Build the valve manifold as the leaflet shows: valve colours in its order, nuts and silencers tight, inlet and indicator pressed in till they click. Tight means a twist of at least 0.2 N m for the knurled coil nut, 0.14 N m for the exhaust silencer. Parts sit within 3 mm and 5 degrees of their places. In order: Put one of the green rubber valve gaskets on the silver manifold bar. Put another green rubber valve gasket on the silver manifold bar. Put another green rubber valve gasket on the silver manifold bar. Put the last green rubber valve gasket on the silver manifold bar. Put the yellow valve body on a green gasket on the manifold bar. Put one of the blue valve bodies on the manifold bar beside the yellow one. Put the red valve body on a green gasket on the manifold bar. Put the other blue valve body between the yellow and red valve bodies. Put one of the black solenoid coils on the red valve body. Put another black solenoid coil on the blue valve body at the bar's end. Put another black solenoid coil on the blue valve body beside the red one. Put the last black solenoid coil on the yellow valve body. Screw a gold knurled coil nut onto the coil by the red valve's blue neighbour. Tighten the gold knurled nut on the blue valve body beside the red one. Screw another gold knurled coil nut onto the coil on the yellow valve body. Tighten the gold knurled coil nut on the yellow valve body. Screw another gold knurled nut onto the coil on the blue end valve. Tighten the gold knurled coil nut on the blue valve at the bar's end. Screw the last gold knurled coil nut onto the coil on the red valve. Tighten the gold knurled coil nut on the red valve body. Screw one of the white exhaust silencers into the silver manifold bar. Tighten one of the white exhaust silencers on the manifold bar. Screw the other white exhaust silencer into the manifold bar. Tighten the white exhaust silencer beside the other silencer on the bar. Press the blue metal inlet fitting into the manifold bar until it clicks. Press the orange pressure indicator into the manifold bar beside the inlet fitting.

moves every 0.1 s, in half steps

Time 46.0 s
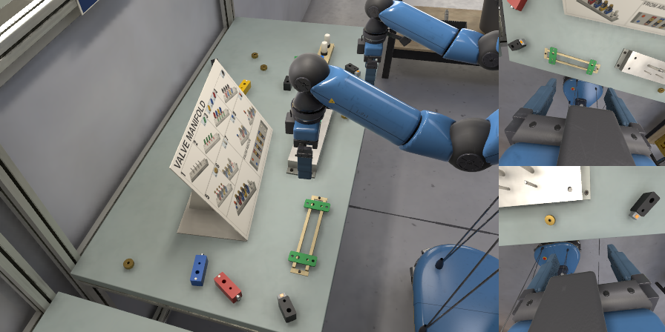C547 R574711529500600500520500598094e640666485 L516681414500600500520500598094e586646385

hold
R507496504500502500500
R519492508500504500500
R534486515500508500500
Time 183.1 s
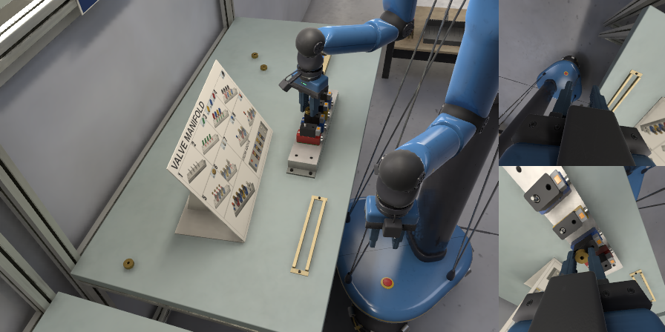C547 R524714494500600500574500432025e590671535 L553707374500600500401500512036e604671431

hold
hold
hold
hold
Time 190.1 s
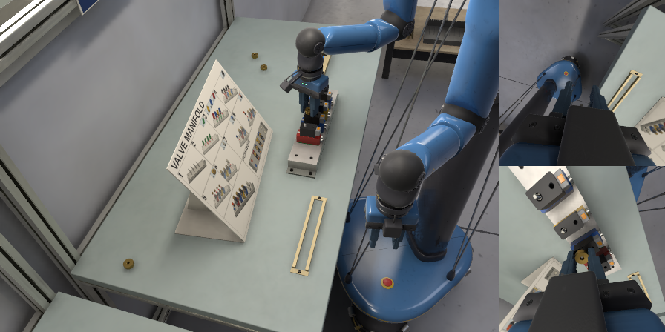C547 R524714494500600500575500434025e590671536 L553707374500600500401500512036e604671431

hold
hold
R500500500500500500510
R500500500500500500508
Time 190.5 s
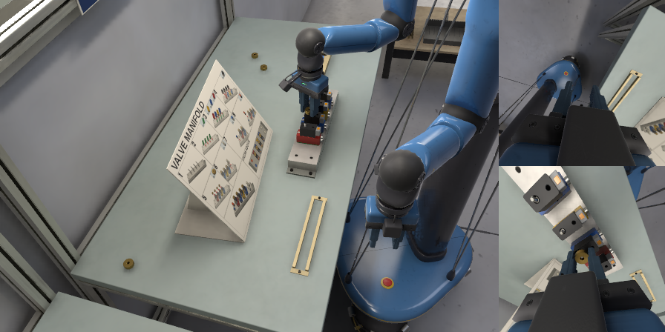C547 R524714494500600500573500432025e590671536 L553707374500600500401500512036e604671431

hold
hold
R500498500500492500500
R500498500500450500500
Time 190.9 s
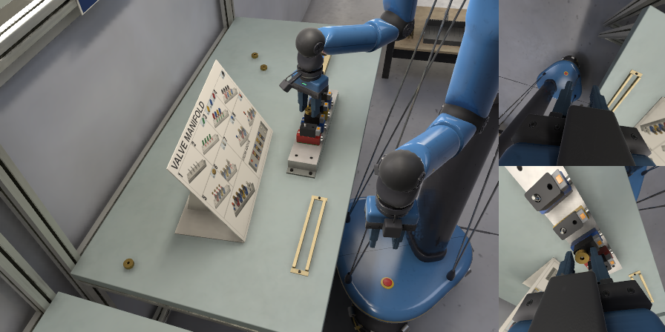C547 R524714494500600500578500438033e590671536 L553707374500600500401500512036e604671431

R500500500500406500500
R500500500500388500500
R500500500500386500500
R500500500500384500500
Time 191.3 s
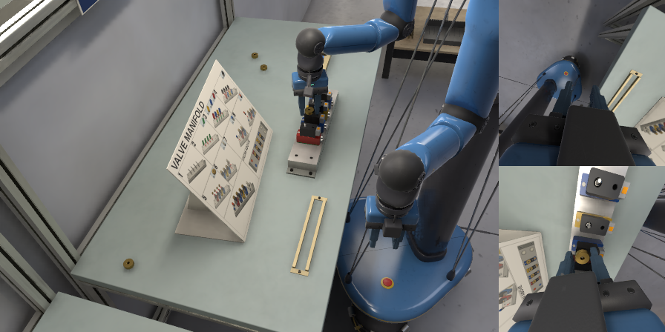C547 R524714494500600500599500517033e590671536 L553707374500600500401500512036e604671431

R500500500500382500500
R500500500500384500500
R500498500500384500500
R500498500500384500500
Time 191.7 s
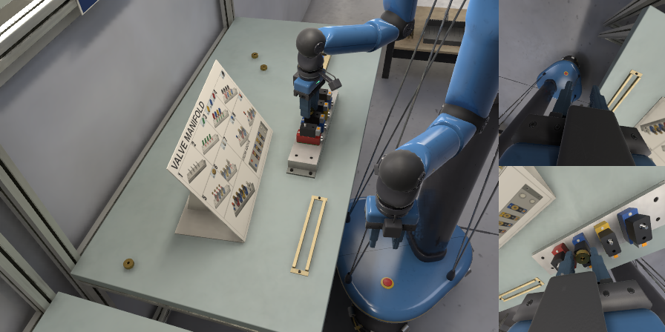C547 R524714494500600500549500587033e591671536 L553707374500600500401500512036e604671431

R502500501500384500500
R502500501501382498500
R500500500501384498500
R498500499500384500500
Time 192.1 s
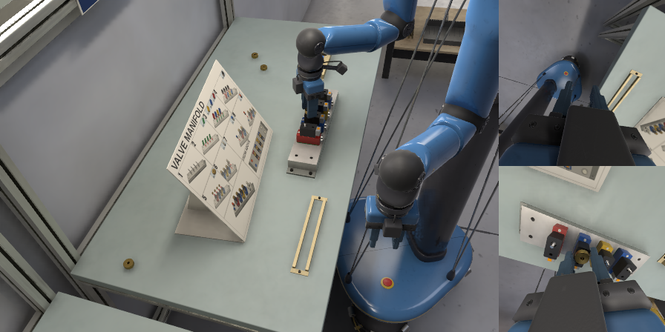C547 R524714494500600500464500593033e590671536 L553707374500600500401500512036e604671431

R500500500500384500500
R500500500500384500500
R500500500500384500500
R500498500500384500500
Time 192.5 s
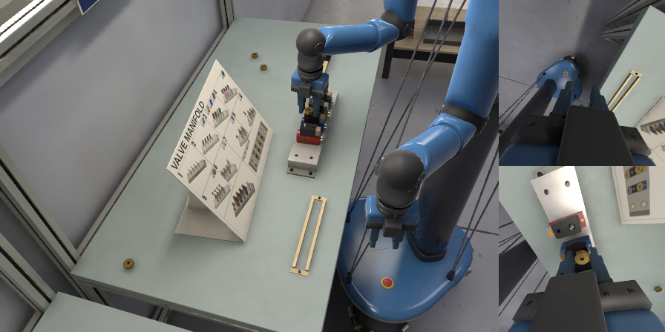C547 R524714494500600500409500541033e591671536 L553707374500600500401500512036e604671431

R502498501501384498500
R500500500501384498500
R500500500500384500500
R500500500500384500500
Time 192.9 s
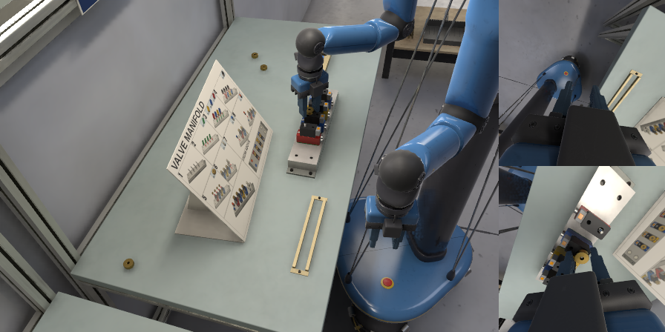C547 R524714494500600500416500446033e590671536 L553707374500600500401500512036e604671431

R500500500500384500500
R500500500500384500500
R500500500500384500500
R500498500500384500500
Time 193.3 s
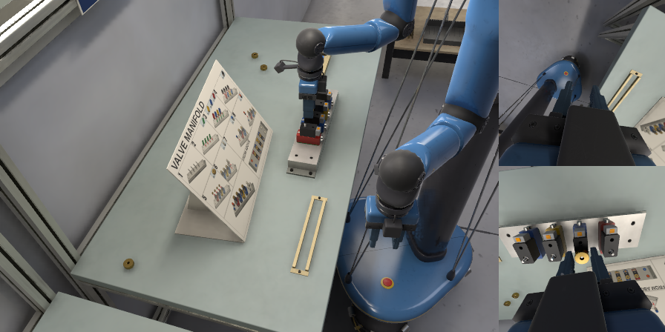C547 R524714494500600501489500401033e590671536 L553707374500600500401500512036e604671431

R500498500500392500500
R500500500500432500500
hold
hold
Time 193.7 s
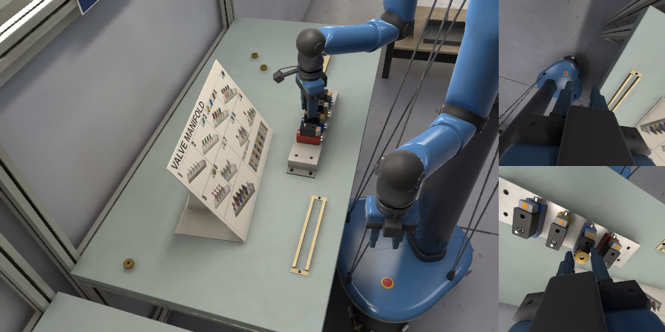C547 R524714494500600500530501404033e590671536 L553707374500600500401500512036e604671431

hold
R502500501500500500467
hold
hold
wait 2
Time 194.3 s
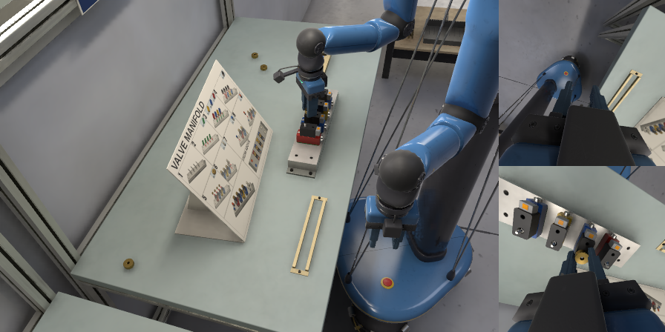C547 R524714494500600500530500405025e591671536 L553707374500600500401500512036e604671431

hold
R500498500500526500500
R500498500500574500500
R500500500500606500500
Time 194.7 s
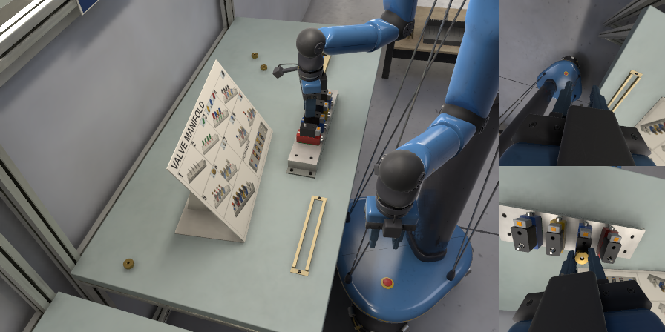C547 R524714494500600500493500400025e591671536 L553707374500600500401500512036e604671431

R500498500500614500500
R500498500500616500500
R500498500500618500500
R500498500500616500500
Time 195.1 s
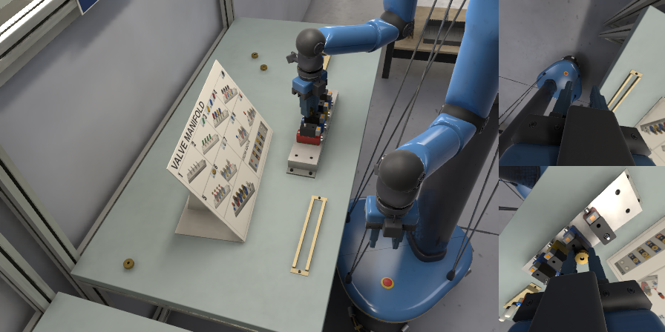C547 R524714494500600500419500442025e590671536 L553707374500600500401500512036e604671431

R500500500500616500500
R500500500500616500500
R500500500500616500500
R500500500502616501500
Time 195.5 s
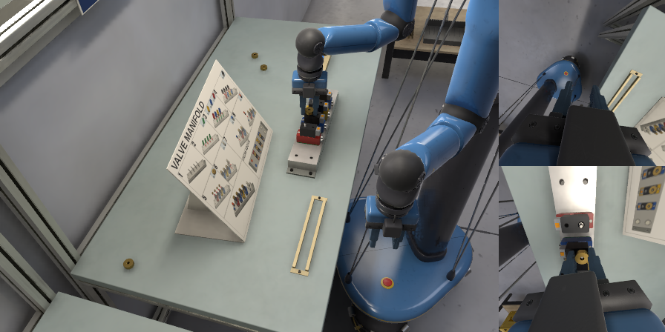C547 R524714494500600500403500526025e590671536 L553707374500600500401500512036e604671431

R500498500502616501500
R500498500500616500500
R500498500499616502500
R500500500502616501500
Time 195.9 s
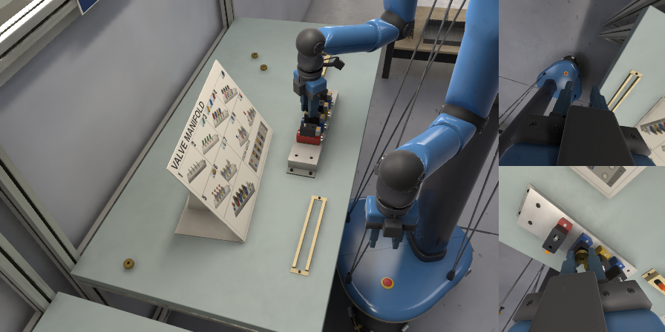C547 R524714494500600500459500591025e591671536 L553707374500600500401500512036e604671431

R500500500502616501500
R500500500500616500500
R500498500500616500500
R500498500500616500500
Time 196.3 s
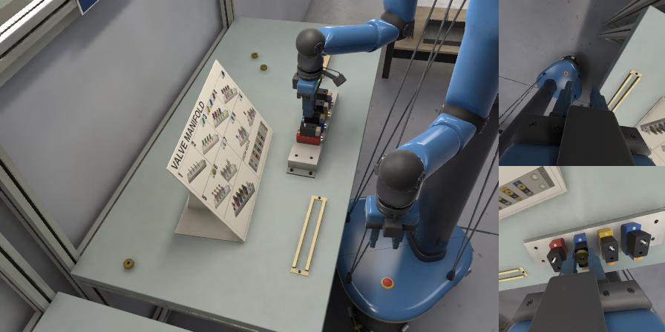C547 R524714494500600500545500589025e591671536 L553707374500600500401500512036e604671431

R500498500500618500500
R500498500502616501500
R500500500502616501500
R500500500500616500500
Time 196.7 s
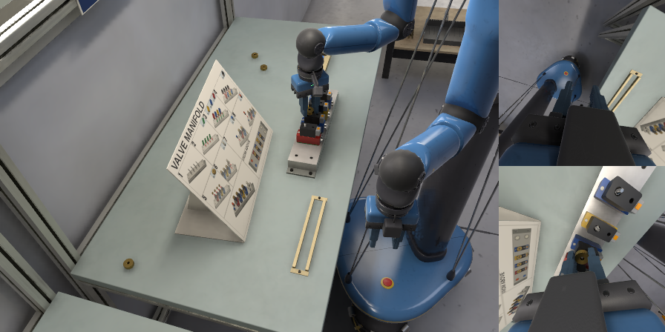C547 R524714494500600500598500522025e591671536 L553707374500600500401500512036e604671431

R500498500500616500500
R500498500500618500500
R500498500500618500500
R500498500500590500500
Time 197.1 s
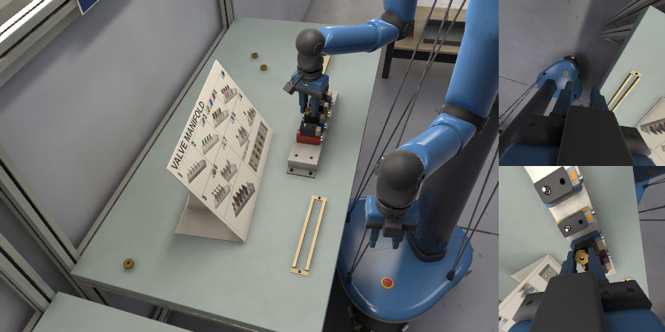C547 R524714494500600500580500440025e591671536 L553707374500600500401500512036e604671431

R500498500500542500500
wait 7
R498496499500500500510
R498496499500500500508
hold
hold
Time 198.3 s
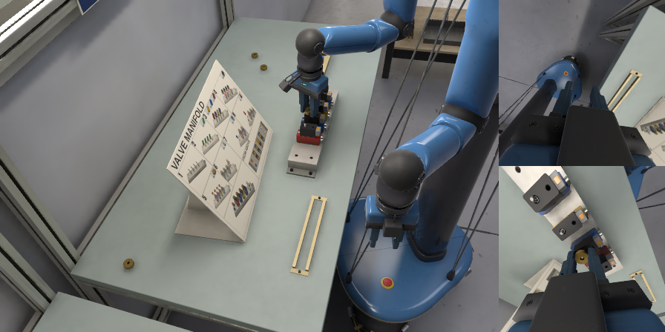C547 R524714494500600500573500432025e590671536 L553707374500600500401500512036e604671431

hold
hold
R500498500
hold
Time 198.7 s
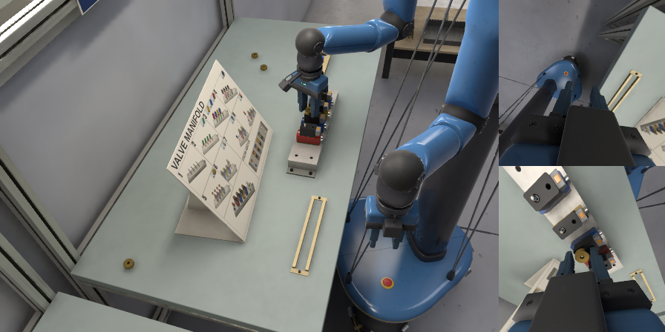C547 R524714494500600500573500432033e590671535 L553707374500600500401500512036e604671431

R502500501500476500500
R502500501500432500500
R500500500500404500500
R500500500500396500500
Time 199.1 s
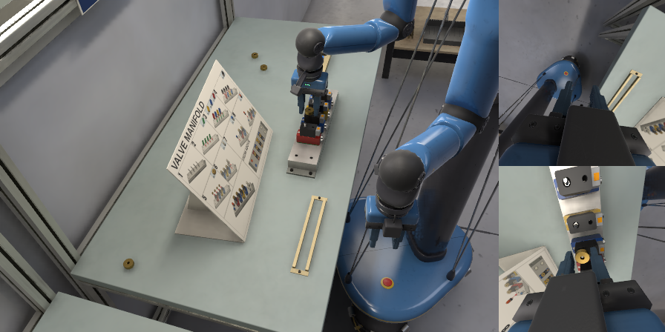C547 R524714494500600500598500479033e590671535 L553707374500600500401500512036e604671431

R500500500500394500500
R501500498500392500500
R501500498500392500500
R502498501500394500500
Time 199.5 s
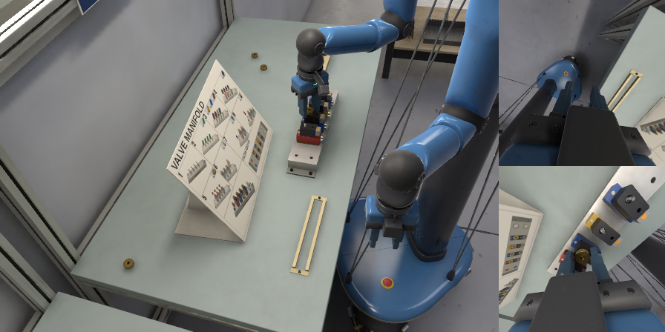C547 R524714494500600500582500557033e590671536 L553707374500600500401500512036e604671431

R500498503500394500500
R500500500500394500500
R500500500500392500500
R500500500501392498500
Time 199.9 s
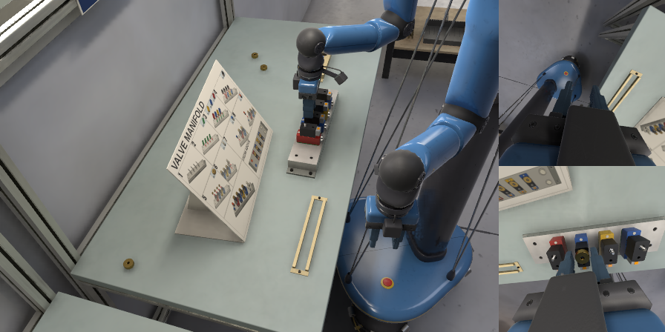C547 R524714494500600500515500599033e591671536 L553707374500600500401500512036e604671431

R500500500501394498500
R500500500500394500500
R500500500500394500500
R500498500500394500500
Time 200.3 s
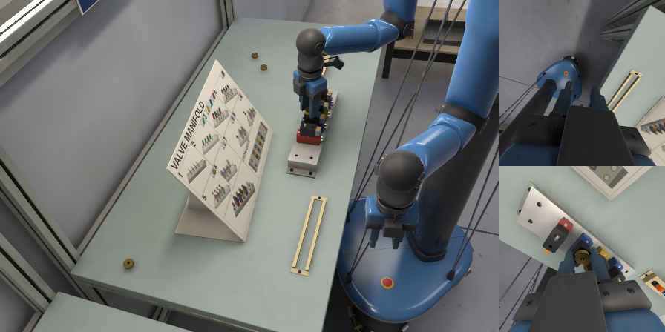C547 R524714494500600500439500579033e591671536 L553707374500600500401500512036e604671431

R500498500500394500500
R500500500500392500500
R500500500500416500500
R500500500500460500500
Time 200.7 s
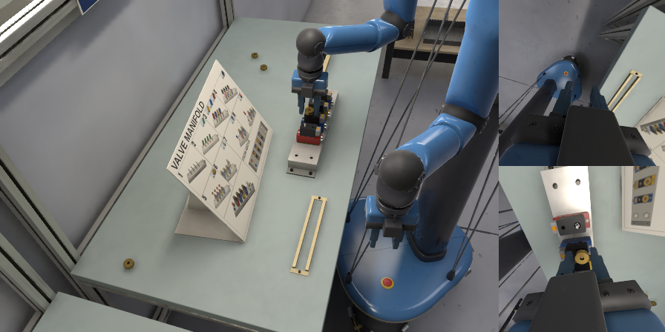C547 R524714494500600500403500523033e591671536 L553707374500600500401500512036e604671431

hold
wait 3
R500500500500500500467
hold
hold
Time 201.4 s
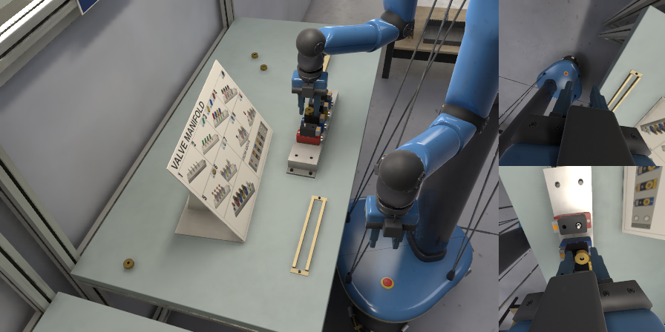C547 R524714494500600500402500522033e591671536 L553707374500600500401500512036e604671431

hold
hold
R500498500
R500498500500526500500
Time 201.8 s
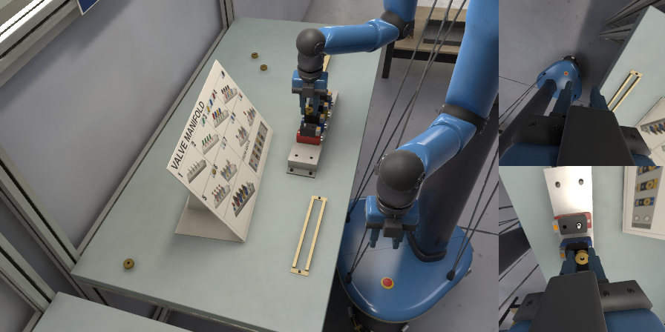C547 R524714494500600500403500524025e591671536 L553707374500600500401500512036e604671431

R500498500500570500500
R500498500500600500500
R500498500500610500500
R500498500500610500500
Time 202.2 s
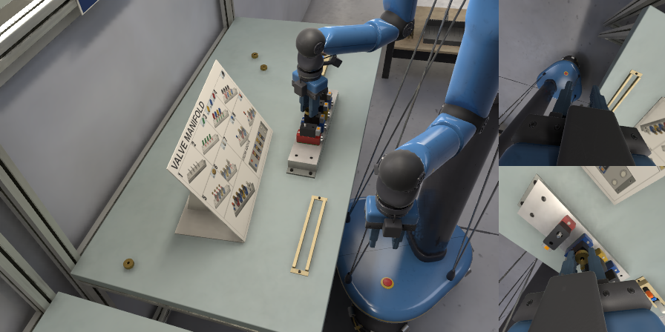C547 R524714494500600500445500584025e591671536 L553707374500600500401500512036e604671431

R500498500500610500500
R500498500500610500500
R501498498500610500500
R501498498500610500500
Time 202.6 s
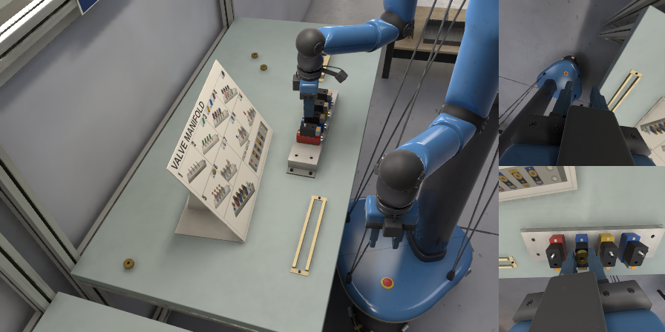C547 R524714494500600500525500597025e591671536 L553707374500600500401500512036e604671431

R501498498500610500500
R501498498500610500500
R501498498500610500500
R501498498500612500500
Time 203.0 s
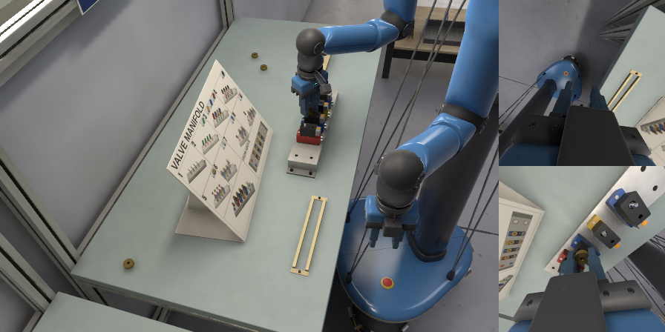C547 R524714494500600500589500546025e591671536 L553707374500600500401500512036e604671431

R501498498500612500500
R498498499500612500500
R500500500500612500500
R500500500500588500500
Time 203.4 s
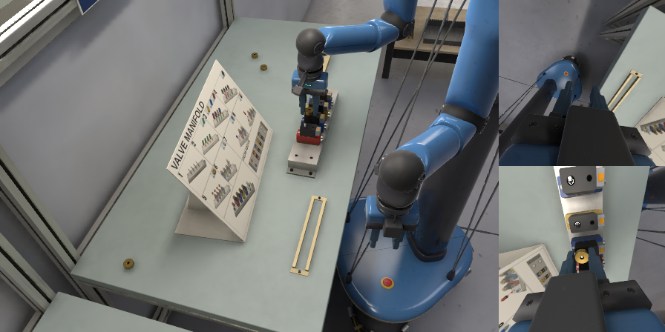C547 R524714494500600500594500467026e591671536 L553707374500600500401500512036e604671431

R500500500500542500500
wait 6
R502502501
hold
hold
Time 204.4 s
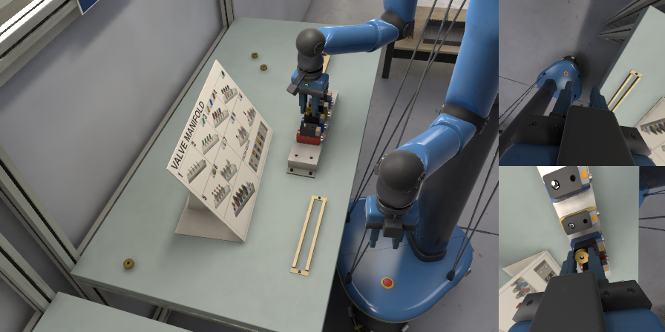C547 R524714494500600500590500457024e591671536 L553707374500600500401500512036e604671431

R502502501500530500500
R502502501500554500500
R502502501500540500500
hold
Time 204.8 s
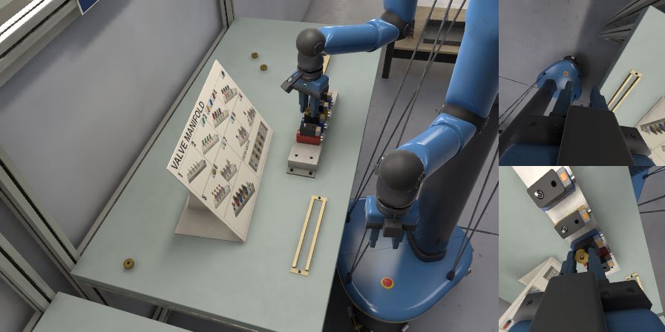C547 R524714494500600500578500437025e591671536 L553707374500600500401500512036e604671431

hold
R500500500501502498510
R500500500501502498508
hold
